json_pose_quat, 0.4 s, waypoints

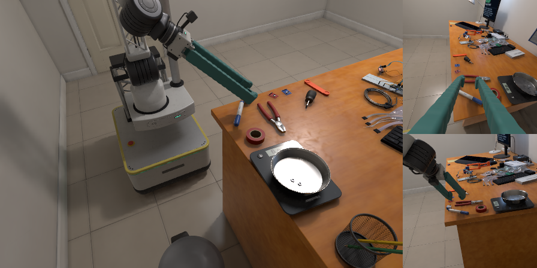R 619 275 101, 24 69 -68, 95 -31 2, 46. Camera 1208 -109 589, -67 23 -71, 39 92 -7
{"arm": {"position": [0.619, 0.275, 0.101], "rotation": [0.229, -0.738, -0.543, -0.328], "gripper": 0.046}}

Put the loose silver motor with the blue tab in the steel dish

{"arm": {"position": [0.565, 0.300, 0.092], "rotation": [0.253, -0.702, -0.595, -0.298]}}
